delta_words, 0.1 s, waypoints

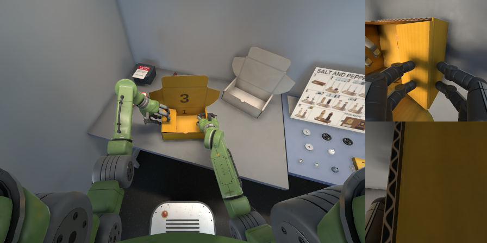R 123 689 476, -1 57 82, -100 1 -2, 5, tips 17 -13 145, 18 8 142, -18 7 143, -18 -13 144. L -100 656 447, 47 88 6, -88 47 -2, 33, tips 18 24 146, 18 -26 147, -18 -24 147, -18 24 147. Base. Head 0 57. Camera 734, 0 84 55, 100 0 0

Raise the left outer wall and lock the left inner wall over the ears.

R left 1 down 16 near 1 tipleft 1 close 5t501511495i500496499m500489495r500511496 L right 2 down 8 away 2 tipaway 3 ccw 1 tipleft 6 open 3t500502500i500499501m500498500r500502500 B500500500 E503500
